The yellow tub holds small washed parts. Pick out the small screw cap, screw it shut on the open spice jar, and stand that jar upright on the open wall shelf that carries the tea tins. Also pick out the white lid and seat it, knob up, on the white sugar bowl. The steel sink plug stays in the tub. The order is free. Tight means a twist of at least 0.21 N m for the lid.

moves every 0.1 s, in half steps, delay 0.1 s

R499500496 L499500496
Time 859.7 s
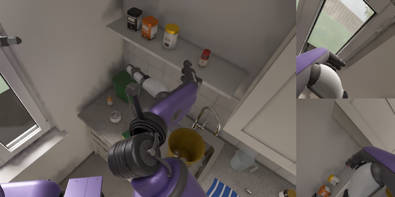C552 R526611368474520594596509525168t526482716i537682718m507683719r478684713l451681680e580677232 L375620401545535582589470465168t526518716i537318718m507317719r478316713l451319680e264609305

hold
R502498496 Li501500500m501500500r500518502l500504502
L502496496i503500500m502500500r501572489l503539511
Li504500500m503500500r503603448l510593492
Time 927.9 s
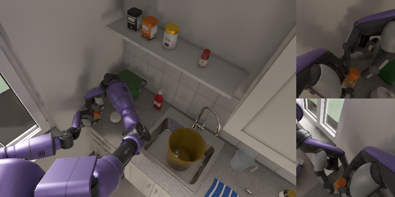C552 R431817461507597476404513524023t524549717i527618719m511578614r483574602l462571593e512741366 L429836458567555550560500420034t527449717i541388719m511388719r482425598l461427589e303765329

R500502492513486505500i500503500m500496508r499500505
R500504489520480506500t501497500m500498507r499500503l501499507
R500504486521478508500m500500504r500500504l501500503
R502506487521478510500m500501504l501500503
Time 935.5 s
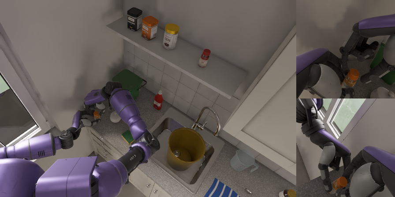C552 R430820459500600501400499508031t526542718i526623720m511576629r483571615l463568605e525744356 L429836458567555550560500420034t526449717i542389719m511388719r482425598l461427589e303765329

R501496499500502500500i501499499
Rt500508499i501490499
Rt500513500i500487500
Rt500513500i500489500
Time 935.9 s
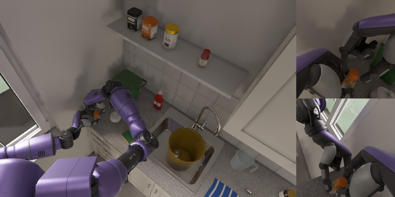C552 R430819459500600500400500505028t526544718i527620719m511576629r483571615l463568605e524744357 L429836458567555550560500420034t526449717i542389719m511388719r482425598l461427589e303765329

Rt500501500i500498500
Rt501509496i501490496m500500498r500500497l501501497
Rt502522492i503477492m500499494r500500495l501501495
Rt503533489i504469489r500500495
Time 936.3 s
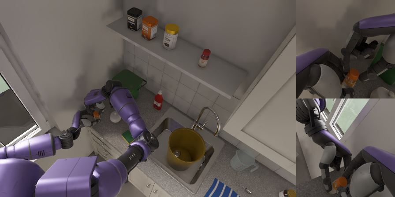C552 R430819459500600500400500506017t526551718i528612719m511576629r483571615l463568604e524744357 L429835458567555550560500420034t526449717i542389719m511388719r482425598l461427589e303765329

Rm500500494r500500495l501501496
Rt503533490i504469489m500500494r500501495l501501496
Rm500500494r500501495l501501496
Rm500500495r500501495l501501496
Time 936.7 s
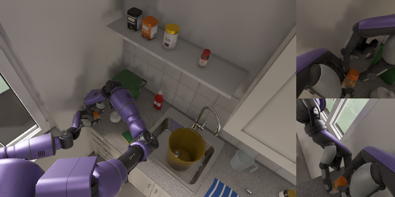C552 R430820459500600500400500506014t526552717i527610719m511576621r483571608l463570598e524744357 L429835458567555550560500420034t526449717i542389719m511388719r482425598l461427589e303765329

Rm500500495r500501495l500501496
Rm500500495r499501495l500501496
R500496497500506500500m500501495r499501495l500501496
R500498497500518500500 Lt504467490
